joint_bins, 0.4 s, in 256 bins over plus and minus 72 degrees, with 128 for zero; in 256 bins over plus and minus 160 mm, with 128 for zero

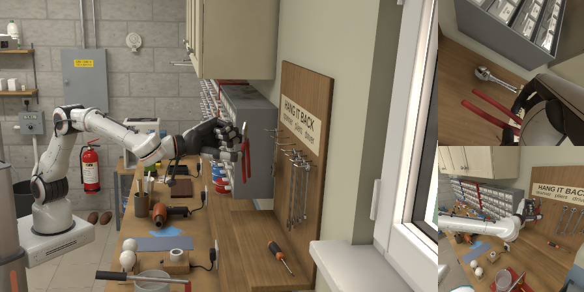R joints 90 26 73 -60 -66 14, 263 -807 279, 31 -95 -4, 94 30 19, 18, tips 25 39 154, 24 93 156, 9 64 89, -14 61 80, -31 60 72. Torso joints 593. Camera -761 -1529 651, 75 61 -28, 64 -77 2

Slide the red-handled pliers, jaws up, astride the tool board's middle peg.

127 147 92 120 111 135 6 128 128 128 128 128 128 128 128 128 128 128 128 128 128 128 128
